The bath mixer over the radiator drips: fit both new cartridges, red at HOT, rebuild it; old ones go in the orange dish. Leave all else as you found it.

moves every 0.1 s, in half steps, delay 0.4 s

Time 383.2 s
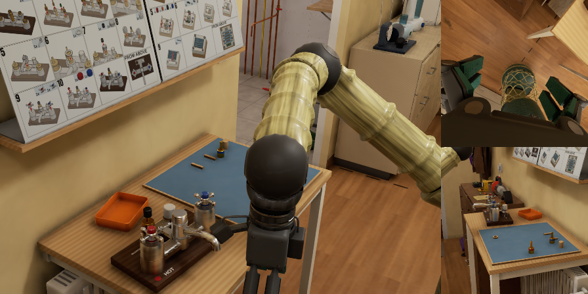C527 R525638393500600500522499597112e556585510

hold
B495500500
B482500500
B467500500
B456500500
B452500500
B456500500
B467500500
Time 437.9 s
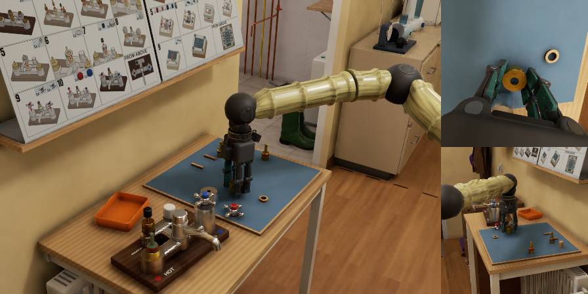C527 R519685548500600500548500412039e633618584

R502504499500500500532
R502500499
R499486498500498500500
R498468496501494502500
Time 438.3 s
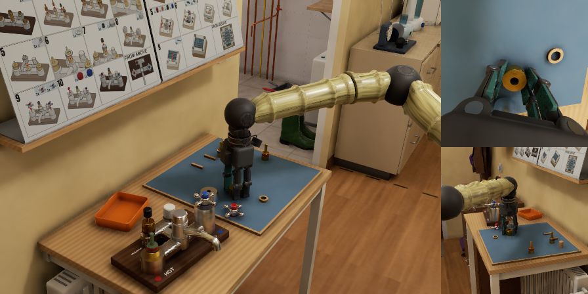C527 R519687548500600500545500411039e633619584

R495448489501480502500
R493430479500464500500
R481420458500452500500e475476478
R472422438502448499500e460474470
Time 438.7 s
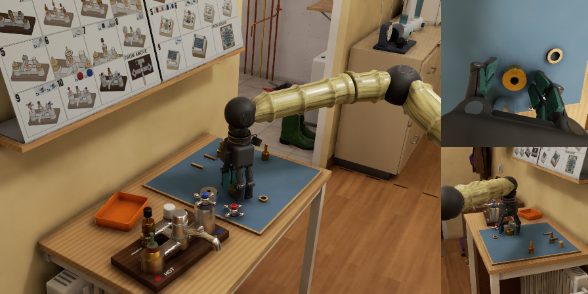C527 R519686548500600500546500411072e633619584

R466430423502446499500
R463436418500446500500
R465442417500446500500
R463442418500446500500
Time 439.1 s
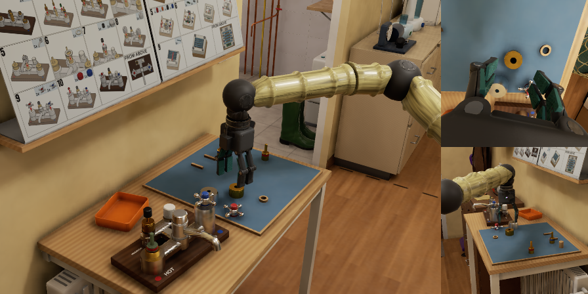C527 R516671541499600500570500428072e631614581

R462446414500446500500
R461454412500446500500
R462472414500448500500
R466494423500454500500
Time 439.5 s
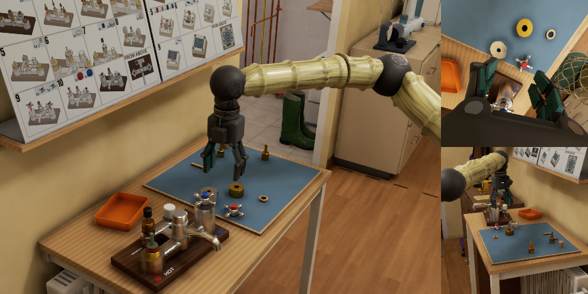C527 R508657524500600500593500463071e620608572

R478516451501468502500
R492532482501486502500
R500524500498496501500
hold
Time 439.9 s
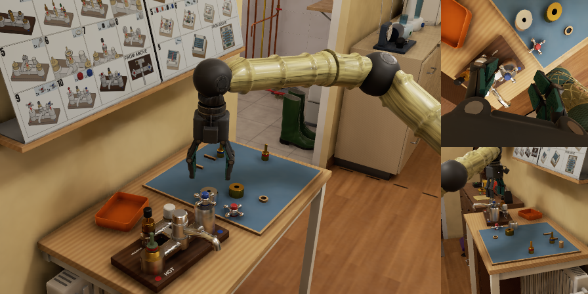C527 R500649505500600500600500502071e608604561

R501500497500500500500
R501498497
hold
hold
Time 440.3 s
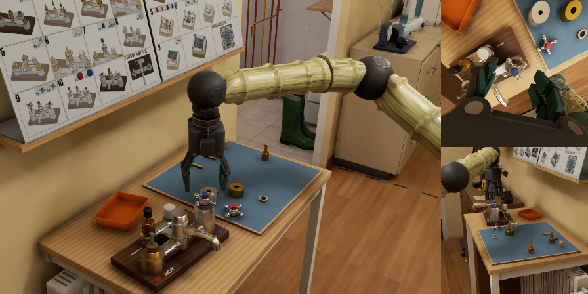C527 R498653501500600500599500513072e603605558

hold
hold
R502512499500502500500
R502526499500504500500
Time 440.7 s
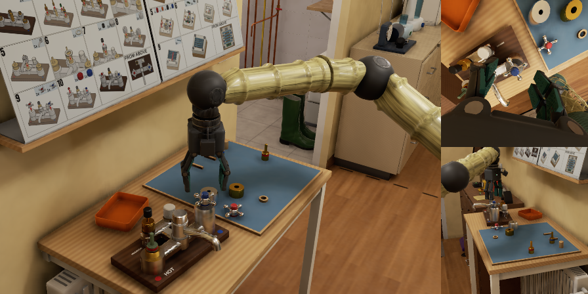C527 R498653501500600500599500513071e603605558

R500538500500504500500
R500540500500504500500
R502532499
R502520499
R500510500
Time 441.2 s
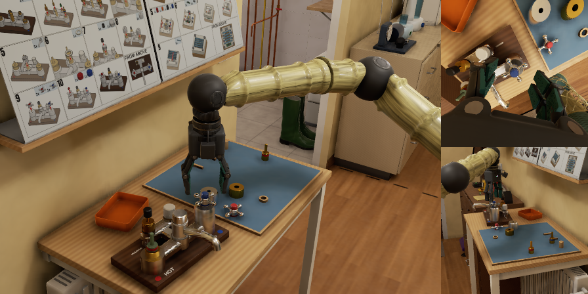C527 R498656501500600500599500512072e603606559

hold
hold
R501498497
hold
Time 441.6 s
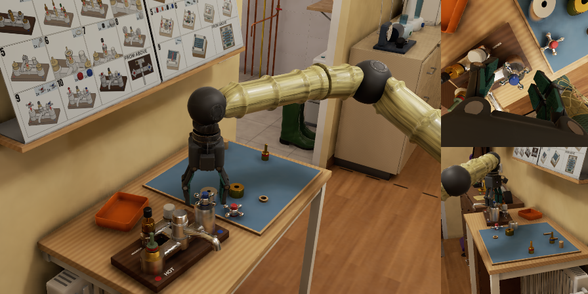C527 R498663501500600500599500510072e603609560

hold
R500500500500500500460
R500500500500500500460
R500500500500500500460
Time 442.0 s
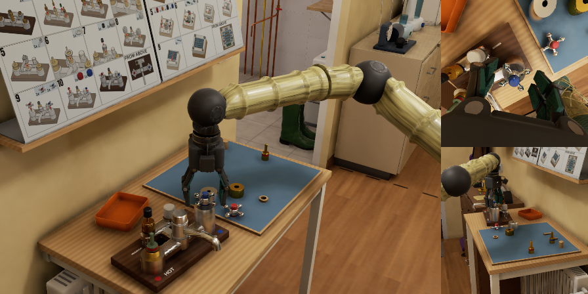C527 R498664501500600500599500510072e603609560

R501498497500500500460
R501500497500502500490
R501500497500502500490
R502498499500500500490
